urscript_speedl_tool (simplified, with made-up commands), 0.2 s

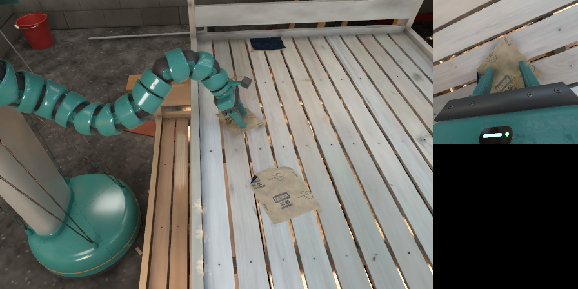R 77 679 745, 50 86 -5, -9 0 -100, 55. Camera 1144, -1 73 68, 100 1 0

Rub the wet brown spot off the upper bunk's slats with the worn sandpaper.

speedl(in_tool([-0.007, -0.012, -0.001, -0.12, -0.01, 0.23]), a=5)
rq_move(127)
